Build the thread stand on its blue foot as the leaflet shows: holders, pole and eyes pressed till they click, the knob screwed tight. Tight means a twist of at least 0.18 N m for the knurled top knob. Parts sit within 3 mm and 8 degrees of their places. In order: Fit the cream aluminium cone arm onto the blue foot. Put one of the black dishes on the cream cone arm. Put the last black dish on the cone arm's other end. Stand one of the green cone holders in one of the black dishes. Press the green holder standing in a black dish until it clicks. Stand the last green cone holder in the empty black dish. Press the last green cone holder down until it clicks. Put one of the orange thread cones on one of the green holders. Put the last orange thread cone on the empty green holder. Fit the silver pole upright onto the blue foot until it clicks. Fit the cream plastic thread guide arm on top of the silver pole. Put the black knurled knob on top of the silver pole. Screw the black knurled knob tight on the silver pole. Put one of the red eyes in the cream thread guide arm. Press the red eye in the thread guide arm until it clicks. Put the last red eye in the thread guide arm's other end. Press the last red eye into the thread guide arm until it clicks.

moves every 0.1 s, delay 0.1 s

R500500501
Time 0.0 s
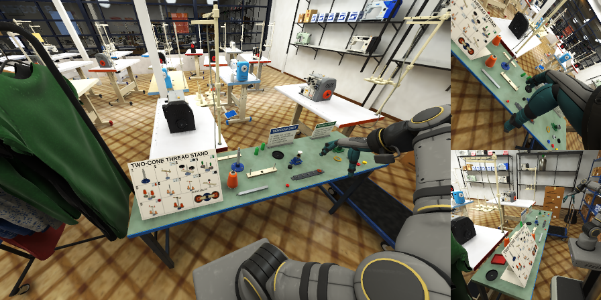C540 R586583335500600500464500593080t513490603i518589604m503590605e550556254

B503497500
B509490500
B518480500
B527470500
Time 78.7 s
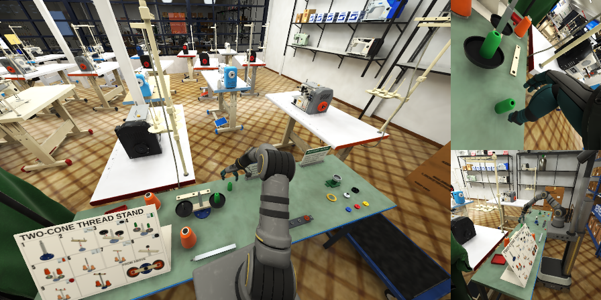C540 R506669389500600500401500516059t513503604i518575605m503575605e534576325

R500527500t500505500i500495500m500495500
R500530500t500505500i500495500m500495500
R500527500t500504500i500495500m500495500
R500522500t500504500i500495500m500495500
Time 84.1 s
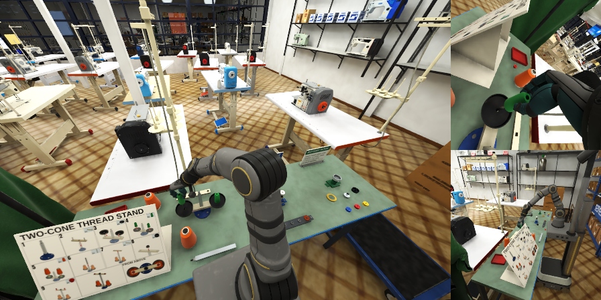C540 R447650348500600499401500514019t513522605i517553605m503553605e515556301

R500506500e495502503
R500507500e495502503
R500507500t501522493e496502503
R501507501
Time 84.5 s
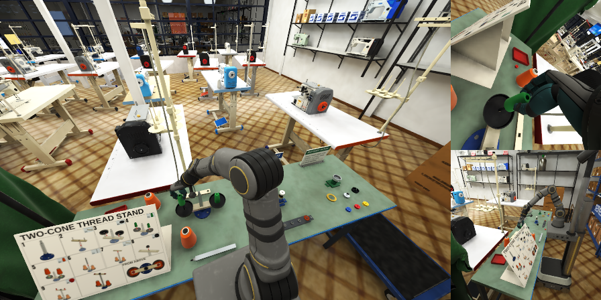C540 R447652348500600497401500514019t513522605i517553605m503553605e514557303

R501507500
R500508500
R500508500
R500508500
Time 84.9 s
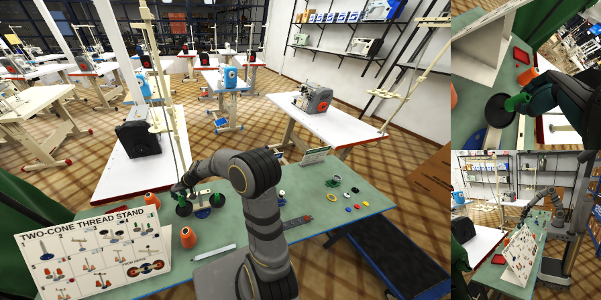C540 R447655348500600497401500513019t512522605i517553605m503553605e514558304

R501508501
R501508501
R501507501
R500507500
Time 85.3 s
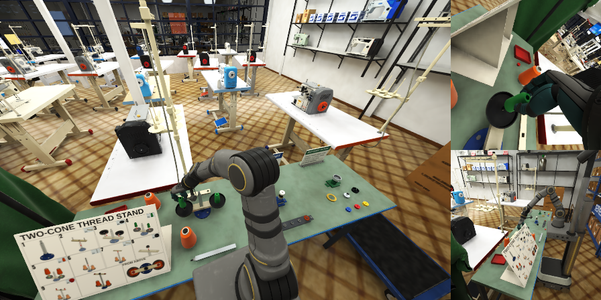C540 R447657348500600497401500513019t512522605i517553605m503553605e514559306

R500507500
R500508500
R501508501
R501508501
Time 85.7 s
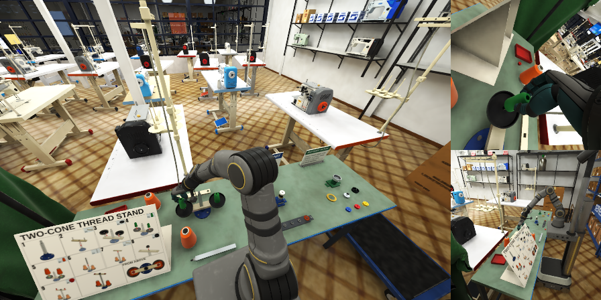C540 R447660348500600497401500514019t512522605i517553605m503553605e514560307

R501508501
R501499501
hold
hold
